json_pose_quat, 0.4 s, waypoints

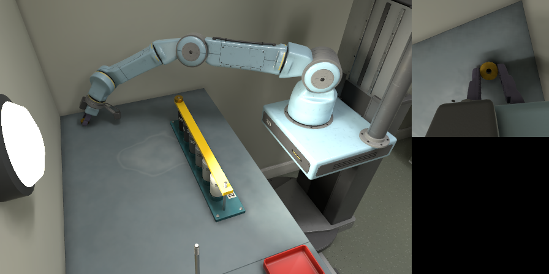R 805 -318 16, 54 -7 -84, -12 -99 1, 28. Camera 710 698 736, -27 -71 -65, -94 35 0
{"arm": {"position": [0.805, -0.318, 0.016], "rotation": [0.020, 0.958, -0.055, 0.282], "gripper": 0.028}}

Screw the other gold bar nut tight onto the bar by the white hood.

{"arm": {"position": [0.784, -0.281, 0.036], "rotation": [0.022, 0.958, -0.059, 0.281], "gripper": 0.022}}
